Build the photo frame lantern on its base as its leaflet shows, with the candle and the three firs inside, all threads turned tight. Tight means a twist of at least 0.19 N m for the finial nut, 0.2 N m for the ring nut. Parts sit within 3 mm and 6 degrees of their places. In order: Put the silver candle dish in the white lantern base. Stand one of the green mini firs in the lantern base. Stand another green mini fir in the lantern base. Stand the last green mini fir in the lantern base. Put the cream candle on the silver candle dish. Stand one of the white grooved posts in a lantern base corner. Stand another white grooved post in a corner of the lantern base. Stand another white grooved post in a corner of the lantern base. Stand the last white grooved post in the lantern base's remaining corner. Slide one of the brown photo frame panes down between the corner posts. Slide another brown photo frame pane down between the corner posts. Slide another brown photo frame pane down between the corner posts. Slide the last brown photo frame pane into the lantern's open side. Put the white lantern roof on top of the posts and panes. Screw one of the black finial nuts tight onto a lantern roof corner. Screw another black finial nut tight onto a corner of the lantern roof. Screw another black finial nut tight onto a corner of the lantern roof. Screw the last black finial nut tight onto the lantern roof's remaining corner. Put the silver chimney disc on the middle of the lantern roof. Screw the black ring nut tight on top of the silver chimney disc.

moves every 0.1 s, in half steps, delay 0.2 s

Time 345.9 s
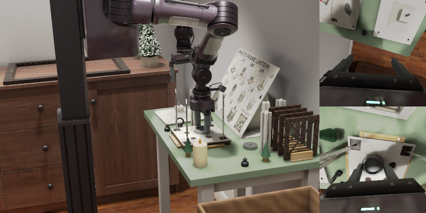C518 R530663670500600500543500410058e541548611 L519638770500600500410500456110e456535789

R499502497
hold
hold
R499500497501500498516
hold
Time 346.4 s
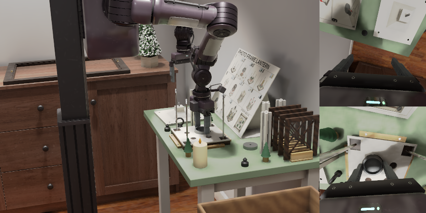C518 R530663670500600500543500410058e541549612 L519638770500600500410500456110e456535789

hold
hold
hold
hold
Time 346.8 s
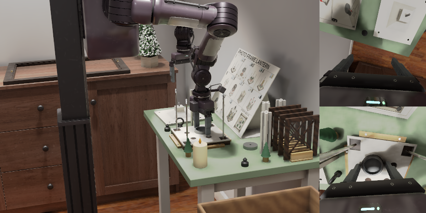C518 R530663670501600500543500410074e541549611 L519638770500600500410500456110e456535789

R498488499
R498470499
R498446499
R499422497
R499404497
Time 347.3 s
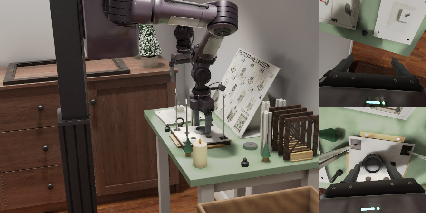C518 R530659670501600501543500410074e542545610 L519638770500600500410500456110e456535789

R499394497
R499394497
R496394498e496436486
R501404494e493438487
